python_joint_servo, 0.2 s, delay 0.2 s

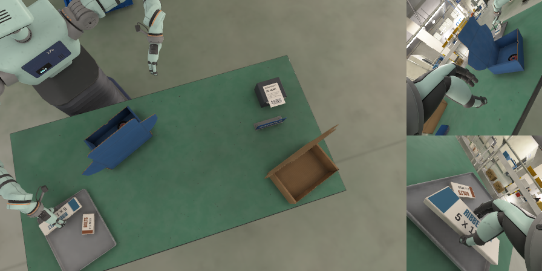R joints 42 55 -12 81 72 -80 37, 622 -414 46, 0 0 -100, 100 -3 0, 51, tips 13 7 104, 18 70 105, 3 70 105. L joints 9 94 20 117 132 -68 2, 446 321 242, 12 -12 -98, -69 70 -17, 36, tips 12 -14 105, 18 -64 105, 4 -63 105. Torso joints 192. Base. Camera 999 100 1259, -18 17 -97, 67 74 0
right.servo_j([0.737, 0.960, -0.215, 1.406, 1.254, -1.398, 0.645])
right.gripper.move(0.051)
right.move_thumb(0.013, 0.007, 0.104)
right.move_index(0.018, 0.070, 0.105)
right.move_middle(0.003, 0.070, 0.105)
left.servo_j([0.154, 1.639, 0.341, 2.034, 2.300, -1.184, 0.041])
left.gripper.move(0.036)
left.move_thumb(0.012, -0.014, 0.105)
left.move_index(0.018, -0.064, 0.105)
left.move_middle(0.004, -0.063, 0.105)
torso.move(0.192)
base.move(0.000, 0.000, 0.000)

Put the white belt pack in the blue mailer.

right.servo_j([0.757, 0.979, -0.210, 1.416, 1.287, -1.436, 0.663])
right.gripper.move(0.036)
right.move_thumb(0.013, 0.017, 0.104)
right.move_index(0.018, 0.064, 0.105)
right.move_middle(0.003, 0.065, 0.104)
left.move_thumb(0.013, -0.015, 0.105)
left.move_middle(0.004, -0.064, 0.105)
